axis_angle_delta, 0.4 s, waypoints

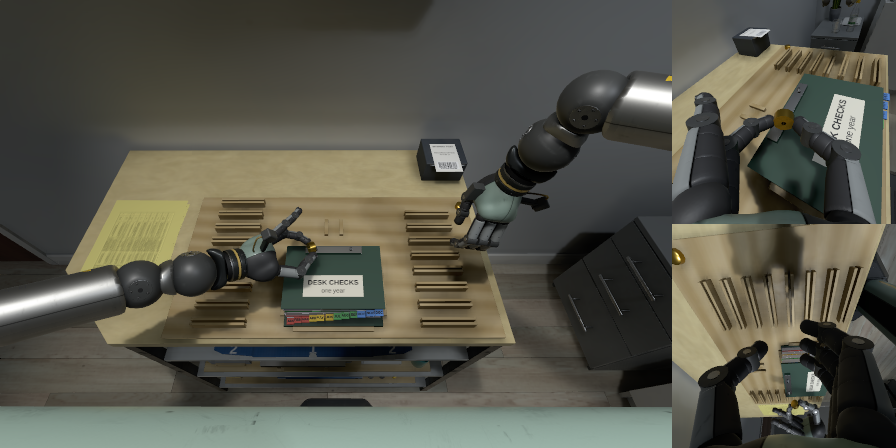R 490 -263 178, 1 21 -98, -100 0 -1, 37, tips 0 -28 145, 23 27 146, 0 26 147, -23 26 147. L 473 63 129, 46 -79 -42, -89 -41 -19, 18, tips 0 18 144, 23 -83 144, 0 -17 146, -23 -89 140. Base. Head 0 55. Camera 127 0 721, 57 0 -82, 0 -100 0

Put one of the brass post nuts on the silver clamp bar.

right position: 0.0 0.0 0.0; gripper: 3.7; thumb: 0.0 0.0 0.0; index: 0.0 0.1 0.0; middle: 0.0 0.0 0.0; ring: 0.0 0.0 0.0
left position: -2.4 2.7 -0.8; rotation: -0.57 0.20 0.80 20.2; gripper: 0.3; thumb: 0.0 -1.1 -0.5; index: 0.0 -0.5 -0.4; middle: 0.0 1.8 -0.8; ring: 0.0 -0.1 -0.1
base: 0.0 0.0 0.0
